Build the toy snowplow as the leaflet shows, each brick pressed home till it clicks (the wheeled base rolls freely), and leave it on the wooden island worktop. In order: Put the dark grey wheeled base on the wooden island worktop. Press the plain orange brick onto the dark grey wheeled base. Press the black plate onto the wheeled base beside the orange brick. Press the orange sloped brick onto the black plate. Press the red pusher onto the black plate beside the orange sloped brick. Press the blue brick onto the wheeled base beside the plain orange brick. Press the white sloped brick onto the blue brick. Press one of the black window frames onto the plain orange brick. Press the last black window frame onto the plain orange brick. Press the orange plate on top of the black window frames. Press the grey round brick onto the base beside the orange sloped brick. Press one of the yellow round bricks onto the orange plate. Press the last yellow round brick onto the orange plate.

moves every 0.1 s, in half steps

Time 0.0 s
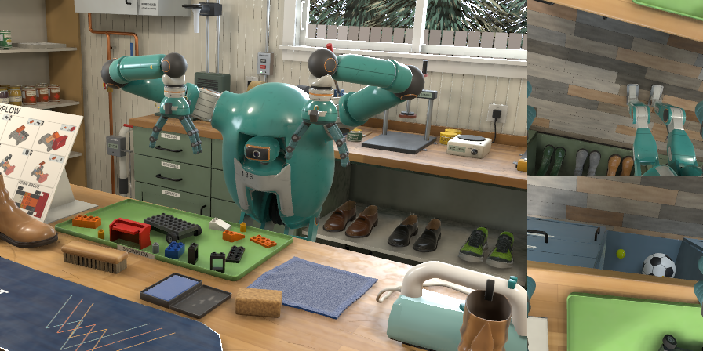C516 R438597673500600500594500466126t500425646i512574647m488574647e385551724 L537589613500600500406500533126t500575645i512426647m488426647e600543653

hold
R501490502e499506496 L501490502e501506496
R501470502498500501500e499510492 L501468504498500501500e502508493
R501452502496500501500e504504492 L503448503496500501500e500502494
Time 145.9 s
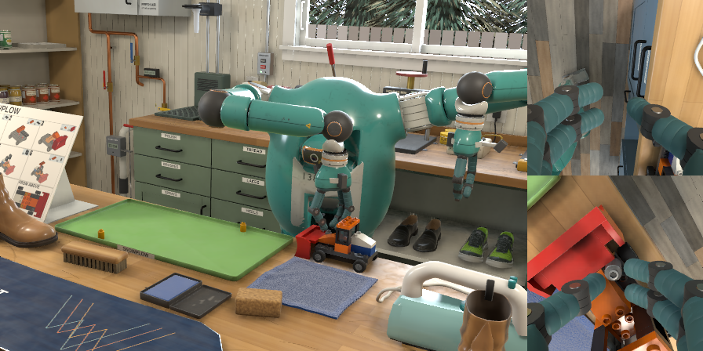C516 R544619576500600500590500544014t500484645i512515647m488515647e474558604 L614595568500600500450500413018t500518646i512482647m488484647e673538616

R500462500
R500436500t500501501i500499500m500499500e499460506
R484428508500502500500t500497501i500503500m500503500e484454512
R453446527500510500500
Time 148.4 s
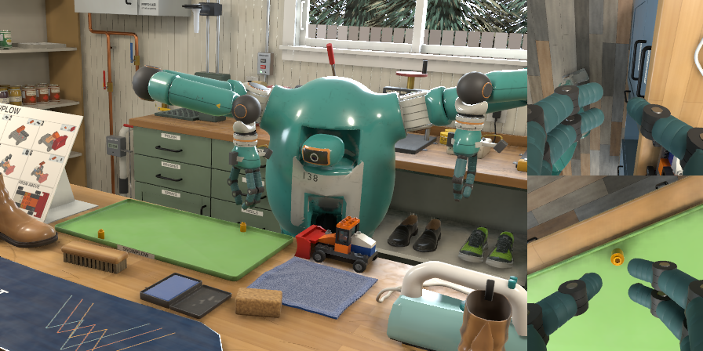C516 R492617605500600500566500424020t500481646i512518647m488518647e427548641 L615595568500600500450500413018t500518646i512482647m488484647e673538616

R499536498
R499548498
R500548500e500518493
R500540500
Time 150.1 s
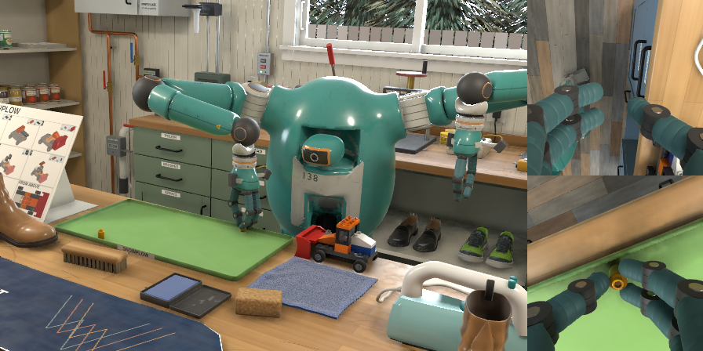C516 R492630604500600500566500425007t500487646i512511647m488511648e427555639 L615595568500600500450500413018t500518646i512482647m488484647e673538616

Rt500509496i500496498m500494497
Rt500509496i500494497m500493497
Rt500509496m500492497
hold
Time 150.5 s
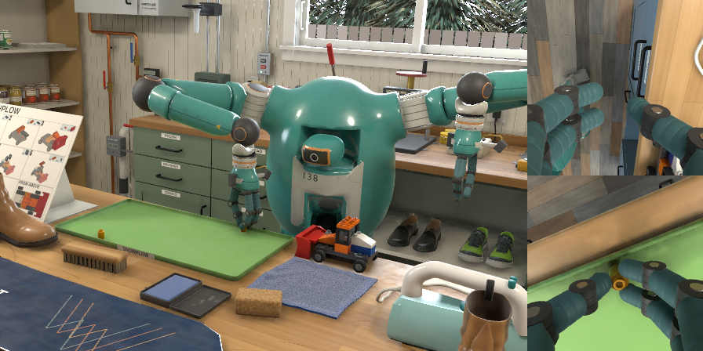C516 R492630604500600500566500424005t500489645i512511646m488511647e427555639 L614595568500600500450500413018t500518646i512482647m488484647e673538616

Rt500508497
Ri500494498
hold
R500498500
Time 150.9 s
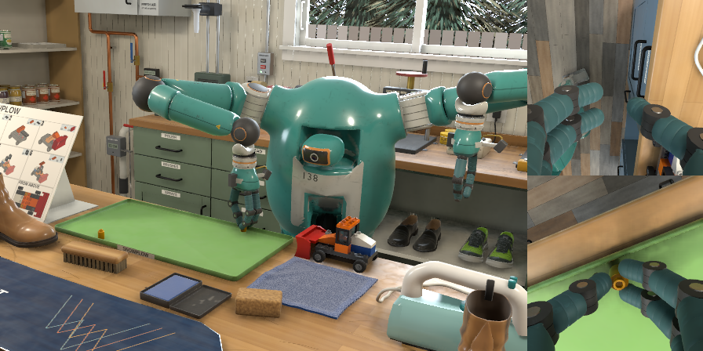C516 R492630604500600500566500424005t500489645i512511646m488510647e427555639 L614595568500600500450500413018t500518646i512482647m488484647e673538616

R500486500
R503472498
R520454483
R543444466
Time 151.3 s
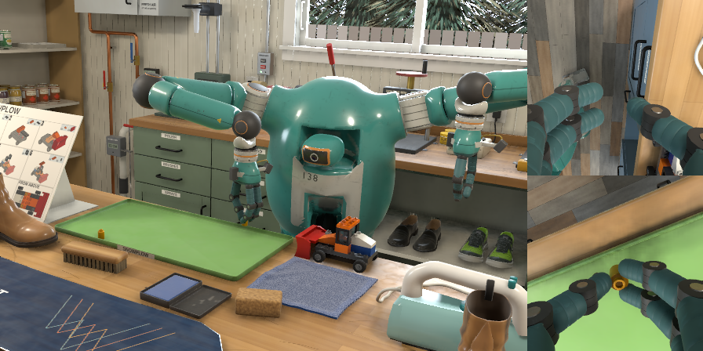C516 R493624603500600500566500424005t500489645i512511647m488510647e428552638 L614595568500600500450500413018t500518646i512482647m488484647e673538616

R567444446499506498500
R587452431499510498500e573482421
R596458423499510498500e587484417
R599464424499510498500e594488424
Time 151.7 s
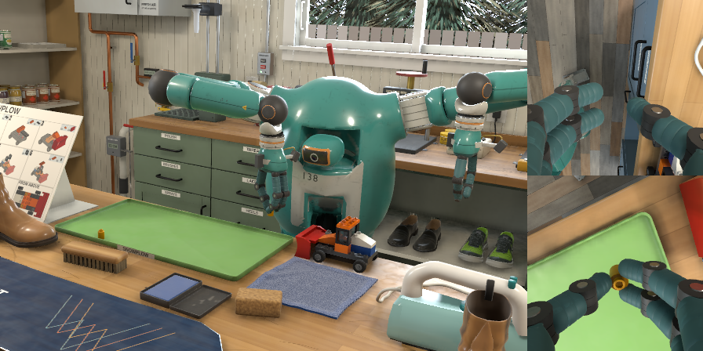C516 R511613589501600499561499421005t500489645i512511647m488510647e443549622 L615596568500600500450500413018t500518646i512482647m488484647e673538616

R600466423499510498500
R599466424497508499500
R598468422497508499500
R598468422496510498500
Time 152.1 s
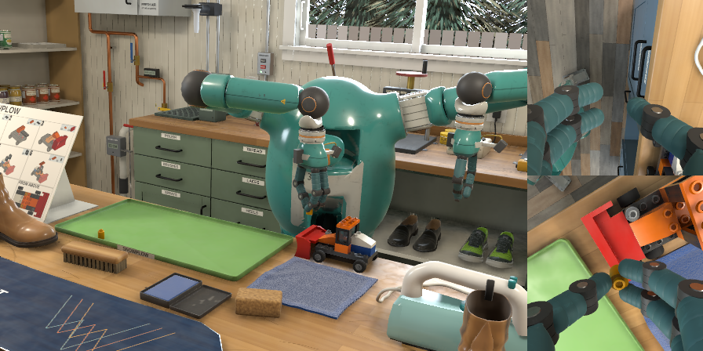C516 R533605572501600499556498417005t500489645i512511647m488510647e467547608 L614595568500600500450500413018t500518646i512482647m488484647e673538616

R587476431496510498500
R573484443497506499500
R548496460497504499500e565496490
R527504476
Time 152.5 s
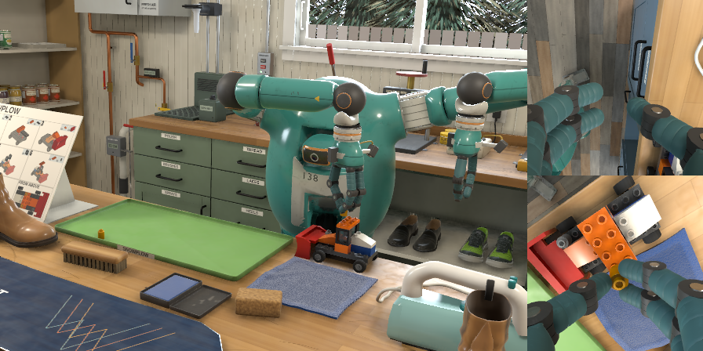C516 R549602559501600498551497414005t500489645i512511647m488510647e487546603 L615595568500600500450500413018t500518646i512482647m488484647e673538616

R510504489
hold
hold
R500500500
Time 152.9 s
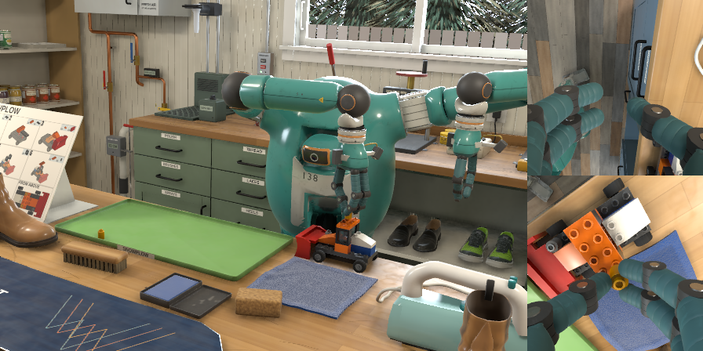C516 R551602558502600497551496414005t500489645i512511647m488510647e488547603 L614595568500600500450500413018t500518646i512482647m488484647e673538616

R500502500
R500508500
R499514503498500501500
R499514503
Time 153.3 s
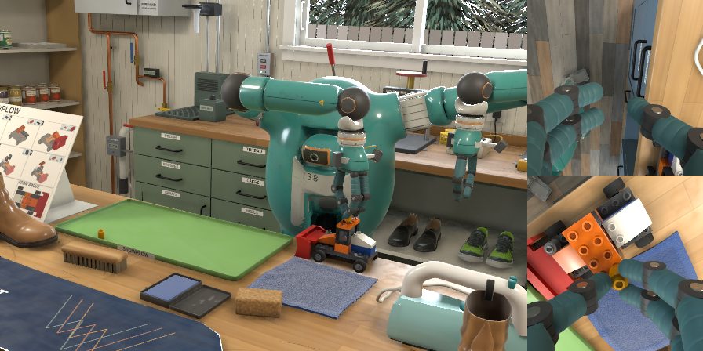C516 R551604558501600496551496414005t500489645i512511647m488510647e488547603 L614595568500600500450500413018t500518646i512482647m488484647e673538616

R498512501
hold
hold
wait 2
R502502499
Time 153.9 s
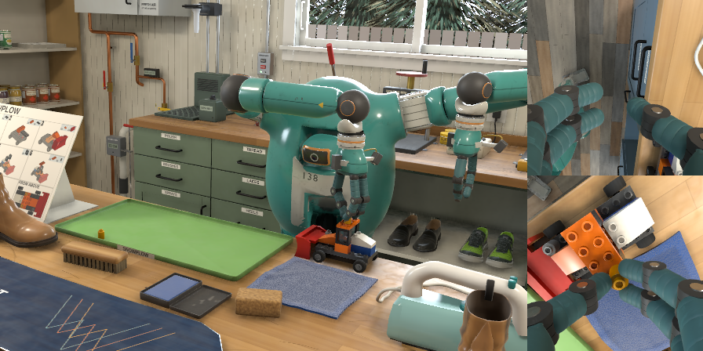C516 R550605558501600496551496414005t500489645i512511647m488510647e488548603 L615595568500600500450500413018t500518646i512482647m488484647e673538616

hold
R500504500
hold
R500502500
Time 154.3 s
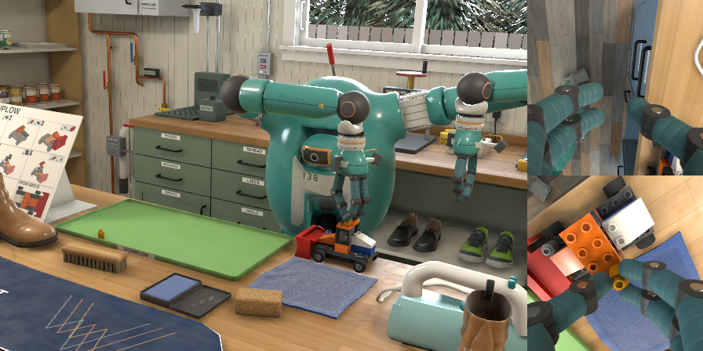C516 R551606558501600496551496414005t500489645i512511647m488510647e488548603 L615595568500600500450500413018t500518646i512482647m488484647e673538616

R500502500
R500506500
R500508500
R500510500
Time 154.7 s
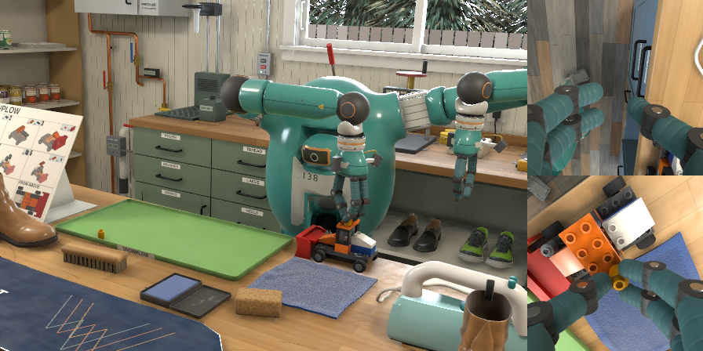C516 R551607558501600496551496414005t500489645i512511646m488510647e488549603 L615595568500600500450500413018t500518646i512482647m488484647e673538616

R500512500
hold
R500508500
hold
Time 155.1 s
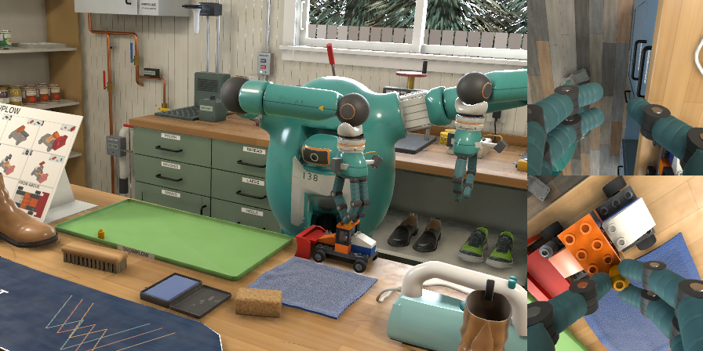C516 R551607558501600496551496414004t500489645i512511646m488510647e488549603 L615595568500600500450500413018t500518646i512482647m488484647e673538616

hold
hold
R500504500t500504499i500497499m500497499
R500502500t500499500i500500501m500500501
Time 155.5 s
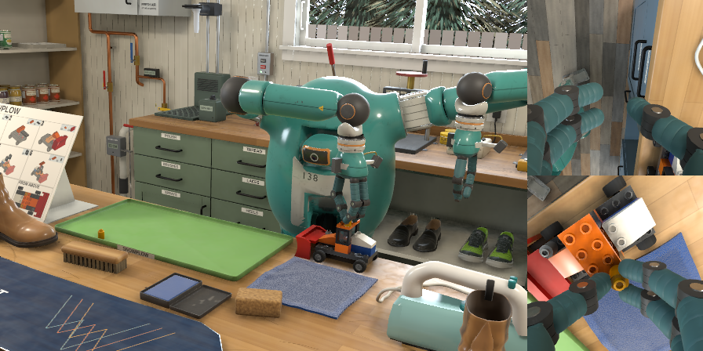C516 R551607558501600496551496414005t500489646i512511647m488510647e488549603 L614596568500600500450500413018t500518646i512482647m488484647e673538616

Rt500498500i500502500m500502500
R500502500t500497500i500503500m500503500
Rt500497499i500504499m500504499
R500498500t500495500i500506500m500506500
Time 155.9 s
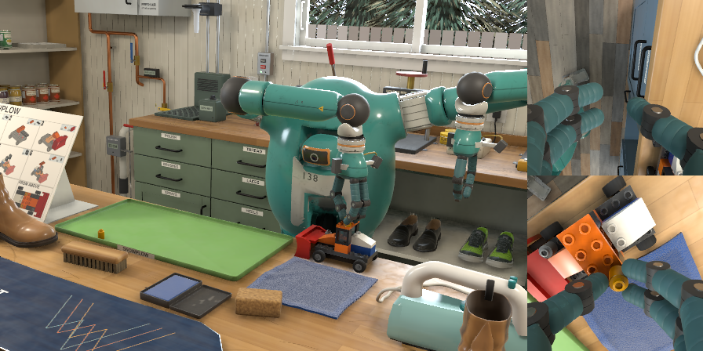C516 R551608558501600496551496414011t500485645i512514646m488514647e488549603 L614595568500600500450500413018t500518646i512482647m488484647e673538616

R500486500t500496500i500504500
R496474500t500496500i500503500m500504500
R473466505t500498500
R443466510500496500500
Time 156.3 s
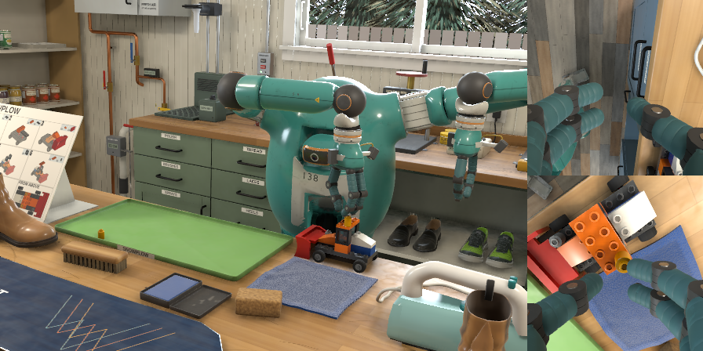C516 R547602559501600496551496414019t500481645i512518646m488518647e485547603 L615595568500600500450500413018t500518646i512482647m488484647e673538616

R408480515500486500500e413486519
R385500520500474500500e393496529
R376510521503472501500e390506536
R375512522503476501500e396508544
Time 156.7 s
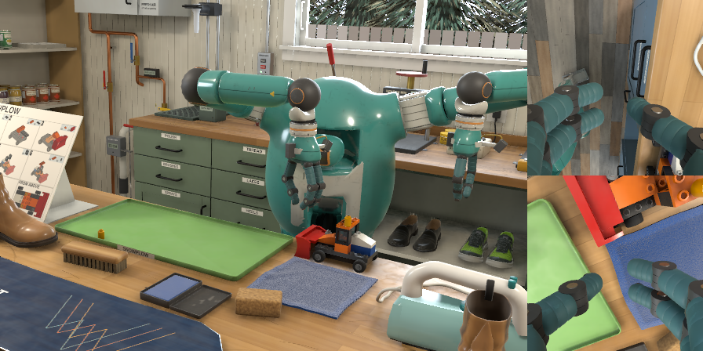C516 R521601563502600497566496425020t500481645i512518646m488518647e464546610 L614595568500600500450500413018t500518646i512482647m488484647e673538616

R375516522501478502500e400512551
R376510521501478502500e411508558
R375514522503478501500e418510561
R376514521501478502500e426508566
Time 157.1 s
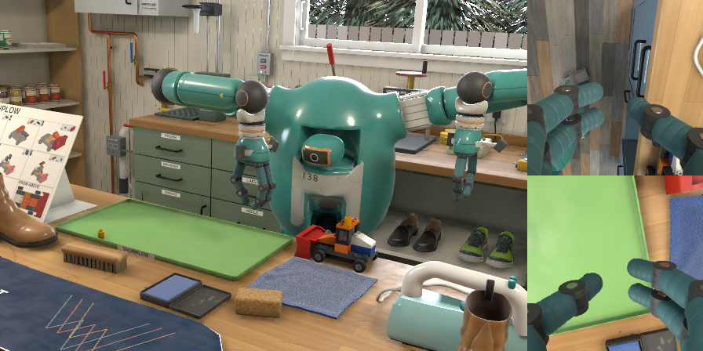C516 R493604568502600498577497437020t500481645i512518646m488518647e443548623 L615595568500600500450500413018t500518646i512482647m488484647e673538617

R375518522501478502500e433508566
R376512521501478502500
R375514522501478502500
R375512522501478502500
